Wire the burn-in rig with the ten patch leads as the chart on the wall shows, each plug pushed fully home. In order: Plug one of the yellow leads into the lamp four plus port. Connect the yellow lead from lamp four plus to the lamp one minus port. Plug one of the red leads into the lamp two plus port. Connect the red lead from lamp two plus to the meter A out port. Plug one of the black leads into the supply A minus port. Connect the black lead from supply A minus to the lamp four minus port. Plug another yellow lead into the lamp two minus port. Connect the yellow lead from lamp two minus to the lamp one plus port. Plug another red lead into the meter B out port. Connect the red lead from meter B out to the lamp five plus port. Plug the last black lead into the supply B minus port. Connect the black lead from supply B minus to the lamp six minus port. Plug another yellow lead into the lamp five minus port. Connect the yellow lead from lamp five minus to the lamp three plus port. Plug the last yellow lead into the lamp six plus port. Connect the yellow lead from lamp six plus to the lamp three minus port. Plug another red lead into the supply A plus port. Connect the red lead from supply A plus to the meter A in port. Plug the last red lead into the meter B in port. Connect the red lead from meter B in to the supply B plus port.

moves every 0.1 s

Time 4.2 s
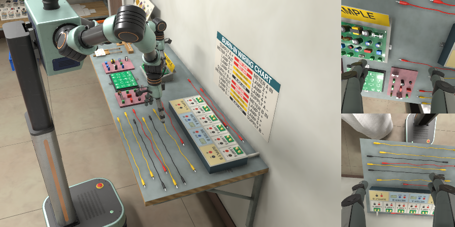C536 R487726568500600500455500589126t500425646i512574647m488574647e470606521 L488749732500600500545500411126t500575645i512426647m488426647e416688696

R498499500 L498499500
hold
hold
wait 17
R498499500500501500500
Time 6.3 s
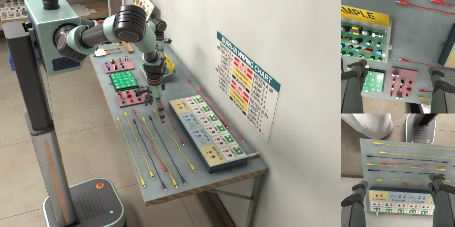C536 R487726568500600500455500589126t500425646i512574647m488574647e470606521 L488749732500600500545500411126t500575645i512426647m488426647e417688696

R498500500501502500500
R497501501502503500500
R496502502503505500500
R495502502504506501500
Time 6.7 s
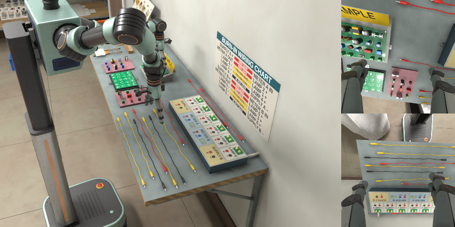C536 R486727569500600503460497592126t500425646i512574647m488574647e470607519 L488749732500600500545500411126t500575645i512426647m488426647e417688696

R494503503505508501500
R494504504506509501500
R493504505507510502500
R492504506508512502500
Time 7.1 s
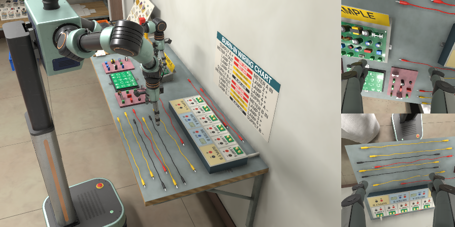C536 R485729571498599511471489595126t500425646i512574647m488574647e468614511 L488749732500600500545500411126t500575645i512426647m488426647e417688696

R492505507508513502500
R491505509508514503500
R491505510509515504500
R491505511510516504500
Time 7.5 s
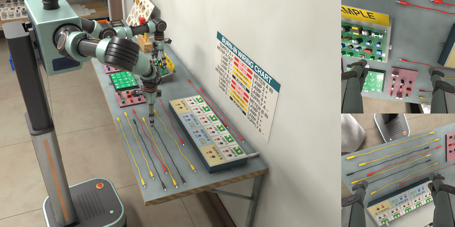C536 R481732576497597525495474597126t500425646i512574647m488574647e464624503 L488749732500600500545500411126t500575645i512426647m488426647e417688696

R491504512511517504500
R490503513511518505500
R491503514511519506500
R491503516512519507500e484530487
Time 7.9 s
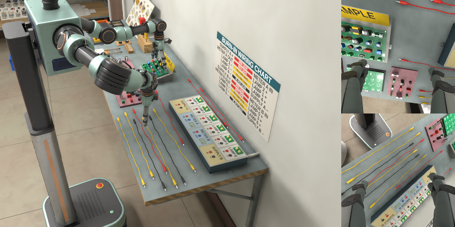C536 R479733581499592539519462590126t500425646i512574647m488574647e457639494 L488749731500600500545500411126t500575645i512426647m488426647e417688696

R491502518512519507500e478537486
R492500518513520507500e476541487
R493498518513520508500e474541490
R493497519513520509500e472542493
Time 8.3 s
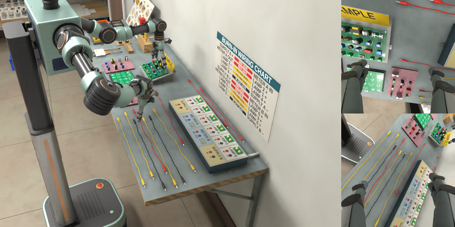C536 R476734591503582557551449569126t500425646i512574647m488574647e447655489 L488749732500600500545500411126t500575645i512426647m488426647e417688696

R493497519513520509500e471544497
R495496519513520509500
R496495520514520510500
R496493520514520511500
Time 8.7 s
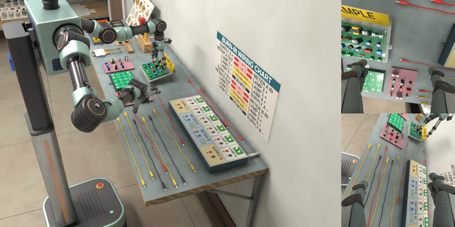C536 R475732599511570570575447541126t500425646i512574647m488574647e434673489 L488749732500600500545500411126t500575645i512426647m488426647e417688696

R497492519514519511500
R498491518514518511500
R500490518514517511500
R500490517513517511500
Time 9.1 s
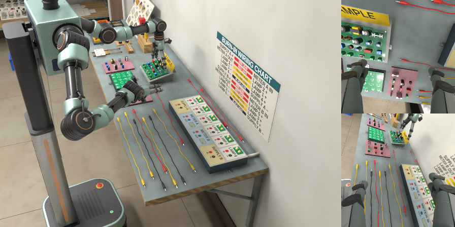C536 R475729607520558579589456509126t500425646i512574647m488574647e422687493 L488749732500600500545500411126t500575645i512426647m488426647e417688696

R501490515513516510500
R501490514513516510500
R501490513512514510500
R501490512511513510500
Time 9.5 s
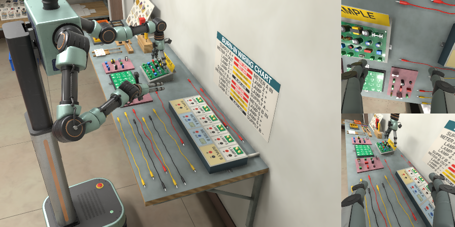C536 R476725612529548583594468485126t500425646i512574647m488574647e410699502 L488749732500600500545500411126t500575645i512426647m488426647e417688696

R502490511511512509500
R503490509511512509500
R502490508510510508500
R502491507509509507500
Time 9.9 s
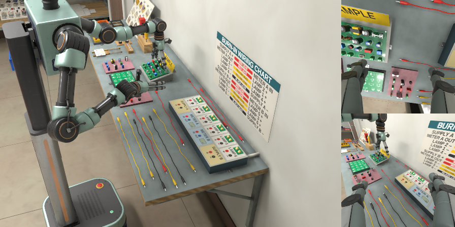C536 R478721617538539584592486464126t500425646i512574647m488574647e401706510 L488749732500600500545500411126t500575645i512426647m488426647e417688696

R502493505507507506500
R502494504506506506500
R501494504506505505500
R501495503505505504500
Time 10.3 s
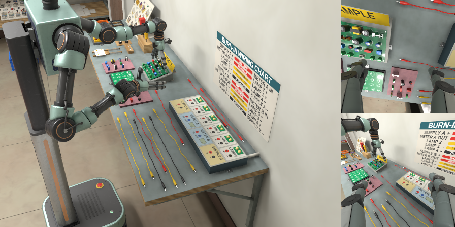C536 R480718619543534584589498455126t500425646i512574647m488574647e396709516 L488749732500600500545500411126t500575645i512426647m488426647e417688696

R500496502503504502500
R499497501502502501500
hold
hold
hold
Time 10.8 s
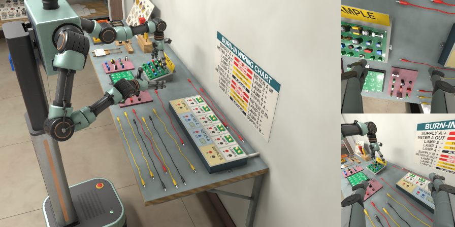C536 R480718619545533583588500453126t500425646i512574647m488574647e394710519 L488749732500600500545500411126t500575645i512426647m488426647e417688696

hold
hold
R498499499
hold
hold
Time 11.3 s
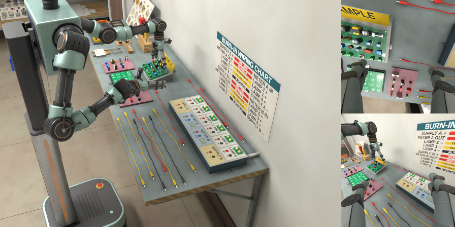C536 R480718619545533583588500453126t500425646i512574647m488574647e394710518 L488749732500600500545500411126t500575645i512426647m488426647e417688696

hold
R498499500499497496500t500508500i500492500m500492500 L494495494501502496500t500492500i500509500m500509500
R498499500498494492500t500512500i500488500m500488500 L489492489501503492500t500488500i500512500m500512500
R498499500498492490500t500511500i500489500m500489500 L486491486501504491500t500489500i500511500m500511500
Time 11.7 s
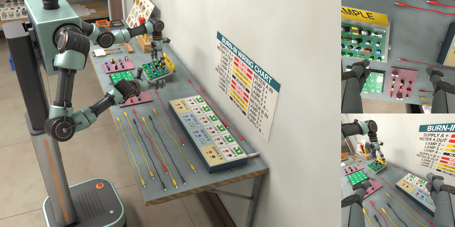C536 R479718619543532585590495457117t500432646i512566647m488566647e396709517 L486748730505600501543498410117t500568646i512434647m488434647e412695693

R498500500498490488500t500509499i500490499m500490499 L484489485502505489500t500491500i500511500m500511500
R498502500497488485500t500507500i500489500m500489500 L482488482502506487500t500493500i500511500m500511500
R499503500497487484500t500506500i500489500m500489500 L480487480502506485500t500494500i500511500m500511500
R498502500497486483500t500506500i500488500m500488500 L479485479503507484500t500494500i500511500m500511500
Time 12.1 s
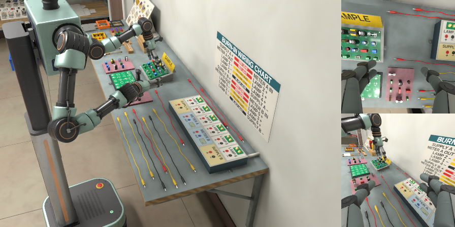C536 R479718620534527590593475472093t500442646i512553647m488553647e401707512 L480743723523597503535494407094t500558646i512447647m488447647e398709687

R498505501496484480500t500507500i500489497m500489497 L475484476503508481500t500494500i500511497m500511497
R498507501496482478500t500507499i500489492m500489492 L473482473503509479500t500493500i500511493m500511493
R498509501495480475500t500508500i500487486m500487486 L469480469504510476500t500492500i500512487m500512487
R497513501494477471500t500509497i500488487m500488487 L465477465504512473500t500491497i500512486m500512486
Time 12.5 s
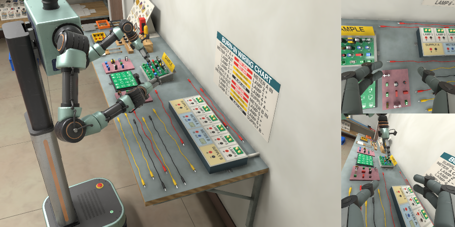C536 R478721620519525595584446498069t500451645i512537639m488537639e409707511 L470735712552585503521491403071t500550646i512462640m488462640e375720679

R497516501494476469500t500509493i500489491m500489491 L463475463505513471500t500491494i500511491m500511491
R497518502494475469500t500509490i500490496m500490496 L463475462505513470500t500491491i500510496m500510496
R497521503494474468500t500513487i500490499m500490499 L464476462504513471500t500490488i500509499m500509499
R497523503494474469500t500511490i500490500m500490500 L467478465503512472500t500489489i500511499m500511499
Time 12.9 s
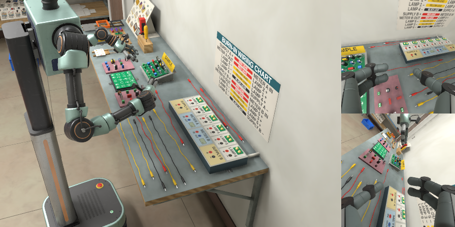C536 R477728621499529596554420525047t500462637i512526631m488526631e415712518 L457726698579562497502493400048t500539639i512474631m488474631e338721675

R498526503493475469500t500508494i500495500m500495500 L473481471503510476500t500491493i500505500m500505500
R498529502493475468500t500506498i500496500m500496500 L478485477503508481500t500493497i500505500m500505500
R498530502493475469500t500505500 L486490485502506487500t500494499
R498532502493475469500t500506500 L493496493t500495500
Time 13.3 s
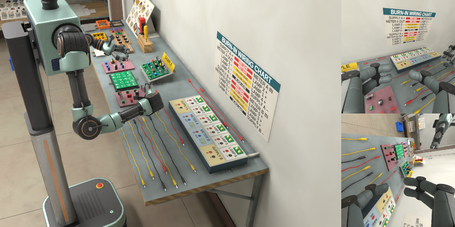C536 R475742622480544587495411544027t500474629i512518631m488518631e420717529 L446717686593534487486500401028t500527629i512482631m488482631e316711676

R497535503493475469500t500507500 Lt500493500
R496538503494475469500t500506500 Lt500494500
R496538503494475469500t500501500 Lt500495500
R496541502493475468500t500502499i500497499m500497499 L499499500t500498499i500502499m500502499
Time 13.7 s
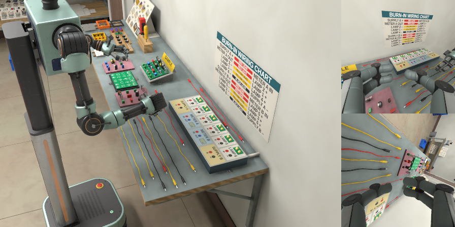C536 R474758623474562574442429540020t500480630i512517631m488517631e419721542 L446717685593533486485500401020t500520630i512483631m488483631e315711676

R496541502493476470500t500502500i500499500m500499500 Lt500498500i500501500m500501500
R496541502494477471500t500503499i500498499m500498499 Li500499500m500499500
R496537502495480475500t500501500i500501500m500501500 Li500499500m500499500
R496532501496486482500
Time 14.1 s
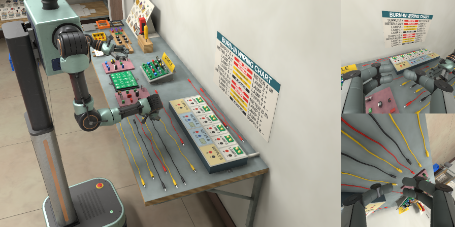C536 R473775624481578560410462520016t500482629i512516630m488516630e414723553 L446717685593533486485500401018t500518630i512483631m488483631e315710677

R497523500497491488500
R499510499
hold
hold
hold
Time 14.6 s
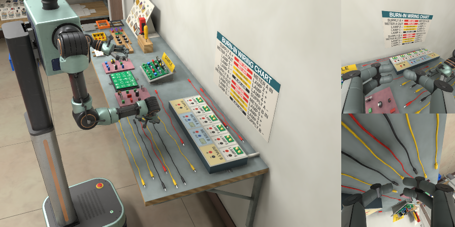C536 R473782624484581557405472513018t500482629i512517630m488517630e412723555 L446717685593533486485500401018t500518630i512483630m488483630e315710677

hold
hold
R500499500 L498499499
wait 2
L499498499
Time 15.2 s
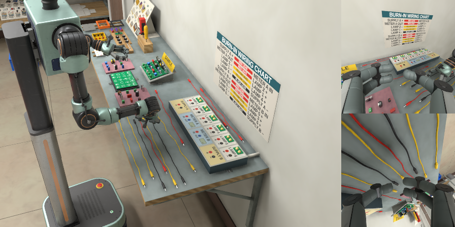C536 R473782624484581557405472514018t500482629i512517630m488517630e412723555 L446717685593533486485500401018t500518630i512483630m488483630e314710677

hold
B500501501
B503509511
B508524527
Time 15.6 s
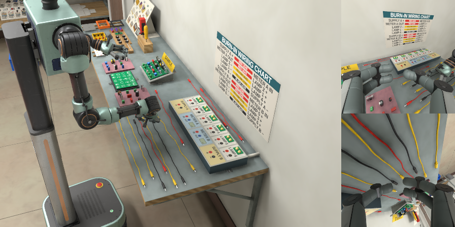C536 R472782627483581557405472511018t500482629i512517630m488517630e412723557 L444717688594533488487500401018t500518630i512483630m488483630e313710677

B511537541
B512540544
R498499507 B510532535
B506518519
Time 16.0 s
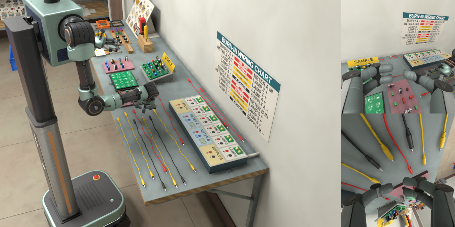C536 R465782657477582553404472501018t500482629i512517630m488517630e414723578 L430718715594533498498499400018t500518630i512483630m488483630e302710687

hold
hold
hold
hold
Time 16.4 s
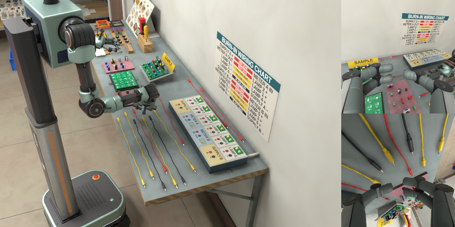C536 R466782652477581555404472501018t500482629i512517630m488517630e414723578 L431716710594533499499500400018t500518630i512483630m488483630e302710685

hold
hold
L499500501
hold
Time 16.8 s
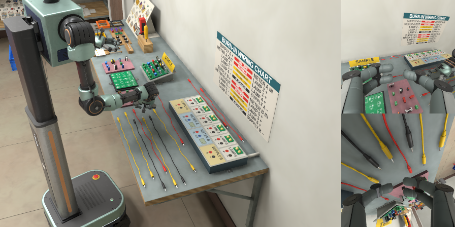C536 R466782655477581554404472501018t500482629i512517630m488517630e414723579 L431717713594533498499500400018t500518630i512483630m488483630e302710686

hold
hold
R501487501
R504478504
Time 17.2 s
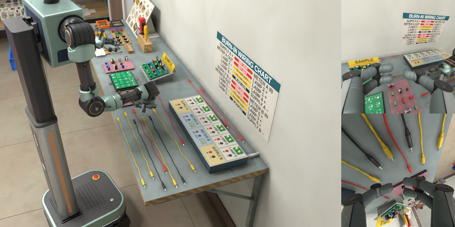C536 R466780655477581554404472501018t500482629i512517630m488517630e414723579 L431717712594533499499500400018t500518630i512483630m488483630e302710686

R515489510
R526510516
R531518519
R529516518
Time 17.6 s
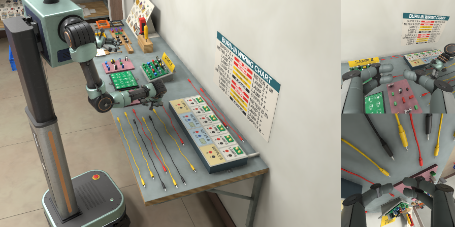C536 R477782661477581554404472501018t500482629i512517630m488517630e424723585 L431717712594533499499500400018t500518630i512483630m488483630e302710686

R522514514
R515512509
R506506504
hold
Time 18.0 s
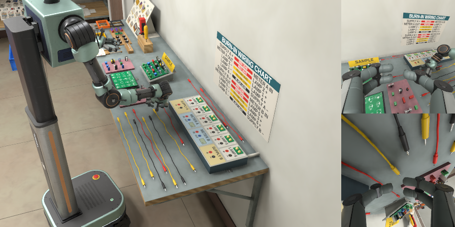C536 R483786665477581554404472501018t500482629i512517630m488517630e431721591 L431717712594533499499500400018t500518630i512483630m488483630e302710686

R499499499
hold
R500501499
R500508498
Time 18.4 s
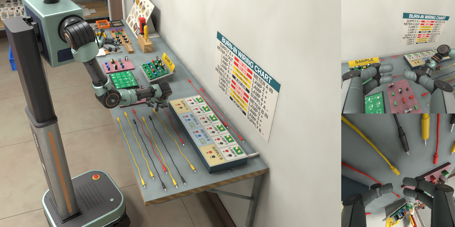C536 R483786665477581554404472501018t500482629i512517630m488517630e431721591 L431717712594533499499500400018t500518630i512483630m488483630e302710686

R501514497
R501517497
R501517497
R500514498
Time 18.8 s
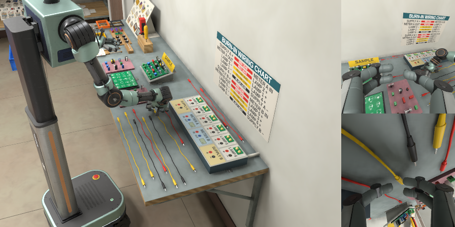C536 R483794664477581554404472501018t500482629i512517630m488517630e433720592 L431717712594533499499500400018t500518630i512483630m488483630e302710686

R500511499500500499500
R499508499
R499505499
Rt500504501i500496500m500496500
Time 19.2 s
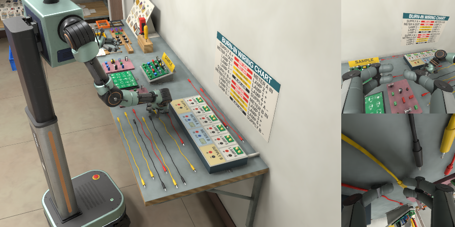C536 R484796664478581554404474501016t500483628i512517630m488517630e434720593 L431717712594533499499500400018t500518630i512483630m488483630e302710686

R498504499
Rt500504501i500496500m500496500
Rt500504501i500496501m500496501
Ri500496501m500496501
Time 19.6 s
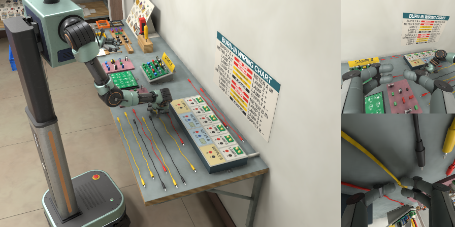C536 R484796664479581554403474501008t500487629i512512631m488512631e434720593 L431717712594533499499500400018t500518630i512483630m488483630e302710686

Rt500504500i500495500m500495500
Rt500504500i500495500m500495500
Rt500504500i500495500m500495499
Rt500504500i500496501m500496500
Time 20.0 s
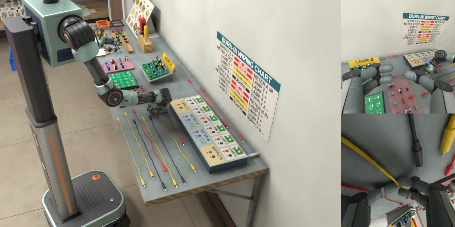C536 R483796664478581554404473501000t500490630i512508630m488506631e434720593 L431717712594533499499500400018t500518630i512483630m488483630e302710686

Rt500504497i500497499m500496498
Rt500510492i500492496m500493495
Rt500514488i500488493m500490492
R498500498t500513490m500492494
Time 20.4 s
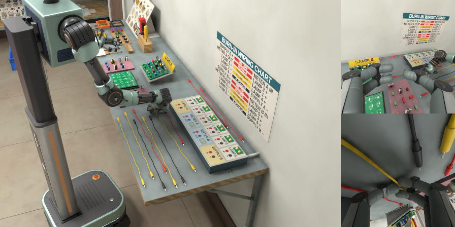C536 R483797664478581554404473501000t500494627i512508628m488501627e434720593 L431717712594533499499500400018t500518630i512483630m488483630e302710686

R499494498t500512492i500487494m500493496
R500486498
R500479499t500509494i500490496m500495498
R499478499t500506496i500492497m500498499
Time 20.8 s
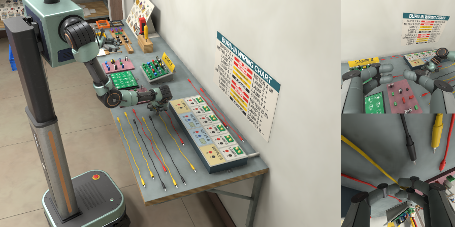C536 R483791664478581554404473501000t500494628i512507629m488500627e433720591 L431717712594533499499500400018t500518630i512483630m488483630e302710686

R499479500t500505497i500493498m500499500
R499485500
hold
R499498499
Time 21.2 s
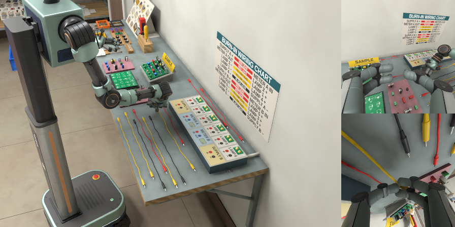C536 R483786664478581554404473501000t500494629i512507630m488501628e431721590 L431717712594533499499500400018t500518630i512483630m488483630e302710686

hold
hold
R493490496501498500500
R484481492501496500500
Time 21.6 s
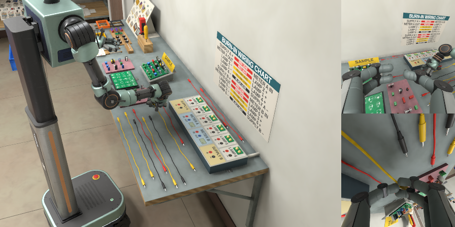C536 R481784663477581554404473499000t500494629i512507630m488501628e430721589 L431717712594533499499500400018t500518630i512483630m488483630e302710686

R470479486500495500500
R458482481500494500500t500508495i500492496m500496498
R450486477500494500500t500509494i500490495m500495497
R449489476500494501500t500511492i500489494m500494496
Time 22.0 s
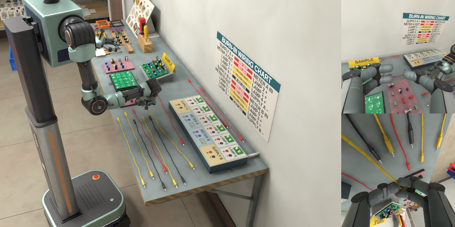C536 R464777655473581552404473492000t500494629i512507630m488500628e417723581 L431717712594533499499500400018t500518630i512483630m488483630e302710686

R447491475500493501500t500512491i500488493m500493495
R448491475500493501500t500513490i500487492m500492495
R448492475500494500500t500514490i500486492m500491495
R448493474500494500500m500492495
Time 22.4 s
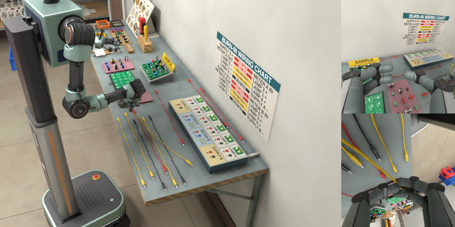C536 R445774646469581549405473484000t500494629i512507630m488499628e398721573 L431717712594533499499500400018t500518630i512483630m488483630e302710686

R448493473500494501500t500513491i500487493m500493496
R450492472500493501500t500511492i500488494m500495496
R452491470500493500500t500508495i500491496m500497498
R457489466500493499500t500506496i500492497m500498499
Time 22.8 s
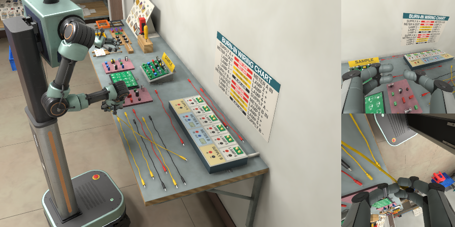C536 R421770633464581546407473474000t500494629i512507631m488499628e378713565 L431717712594533499499500400018t500518630i512483630m488483630e302710686

R476486462498494495500
R498485460495494491500
R523490463492496486500t500507495
R541496469490497482500t500508495i500491496
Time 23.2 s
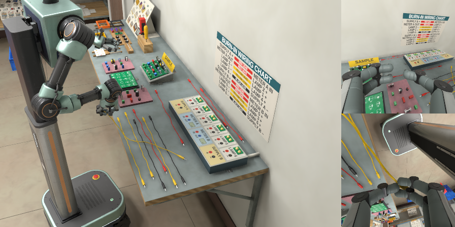C536 R423765617475590536406486470000t500494630i512507631m488500629e375705549 L430717712595533499499500400018t500518630i512483630m488483630e302710686

R551500475490498481500t500507495i500492496
R553501479491498482500t500508494i500491495
R555501482491498482500t500508495i500491496
R555501484491498482500t500507495
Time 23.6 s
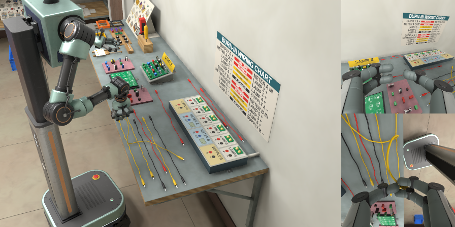C536 R446766608498597523406506467000t500494630i512507631m488500629e390706538 L431717712594533499499500400018t500518630i512483630m488483630e302710686

R555501486492498483500t500508494i500491495
R556500488492498483500t500510493i500490494m500495497
R556499491492499483500t500509493
R555499493492499483500t500510493
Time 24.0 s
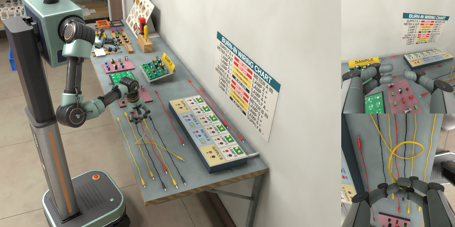C536 R467766603518597514409522464000t500494630i512507631m488500629e403708537 L431717712594533499499500400018t500518630i512483630m488483630e302710686

R555498494492499483500t500511492i500488493m500494496
R556497496492498484500t500513490i500487492m500493495
R556497498491498484500t500514489i500486491m500492494
R556497500492498483500t500516488i500485491m500491494
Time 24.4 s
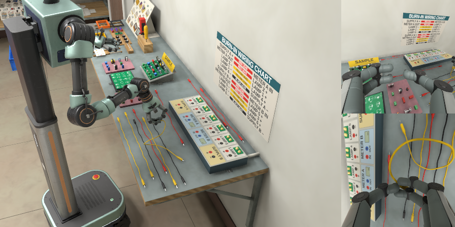C536 R494765601542591501419539457000t500494630i512507631m488499629e412713544 L431717712594533499499500400018t500518630i512483630m488483630e302710686

R555497502492499483500
R555496504492499484500m500491494
R555496506492498484500i500484491
R555496507492498483500
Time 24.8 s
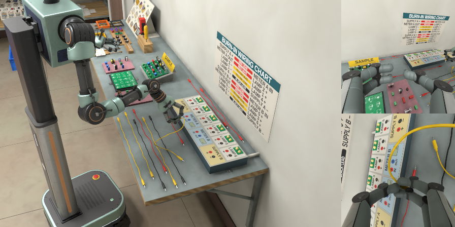C536 R518763602562578493430551450000t500494630i512507631m488498629e419718555 L431717712594533499499500400018t500518630i512483630m488483630e302710686

R555496509492498482500
R555497511492498482500
R555499512491498482500
R554501513491498482500
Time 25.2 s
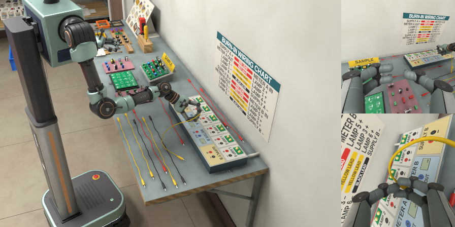C536 R543762606579559486445559441000t500494630i512507631m488498629e428721569 L431717712594533499499500400018t500518630i512483630m488483630e302710686

R546504513492498483500
R538509513493498484500
R525514510494499486500
R513516507495499489500
